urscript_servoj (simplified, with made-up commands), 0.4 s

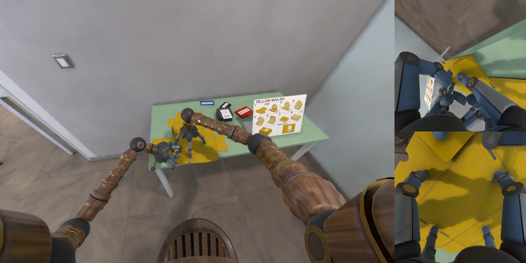R joints 18 57 -81 80 56 -92 58, 697 16 18, 0 0 -100, 100 1 0, 195, tips 0 -110 179, 109 0 179, 0 109 179, -109 0 179. L joints 77 34 -97 111 67 -75 -50, 577 98 35, 13 -67 -73, -13 72 -68, 13, tips 0 -1 179, 34 0 132, 0 -34 132, -34 0 132. Torso joints 375. Base. Camera 110 -4 817, 66 -4 -75, -6 -100 0
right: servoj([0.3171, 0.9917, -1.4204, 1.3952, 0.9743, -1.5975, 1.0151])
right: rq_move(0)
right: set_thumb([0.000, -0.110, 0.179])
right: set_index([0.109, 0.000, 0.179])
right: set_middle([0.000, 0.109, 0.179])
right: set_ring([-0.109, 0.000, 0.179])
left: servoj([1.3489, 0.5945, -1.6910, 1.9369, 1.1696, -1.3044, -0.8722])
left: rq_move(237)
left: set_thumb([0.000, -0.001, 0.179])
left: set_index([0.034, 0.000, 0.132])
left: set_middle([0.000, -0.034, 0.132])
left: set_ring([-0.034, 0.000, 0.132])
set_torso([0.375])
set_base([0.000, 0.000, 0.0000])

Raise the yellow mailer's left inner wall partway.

right: servoj([0.3163, 0.9758, -1.4335, 1.3800, 0.9603, -1.5741, 1.0119])
right: rq_move(14)
right: set_thumb([0.000, -0.108, 0.179])
right: set_index([0.107, 0.002, 0.180])
right: set_middle([0.002, 0.105, 0.181])
right: set_ring([-0.106, 0.002, 0.180])
left: servoj([1.3478, 0.6662, -1.5881, 2.0202, 1.2656, -1.3949, -0.8199])
left: rq_move(235)
left: set_thumb([0.000, 0.000, 0.179])
set_torso([0.373])
set_base([0.000, 0.000, -0.0002])
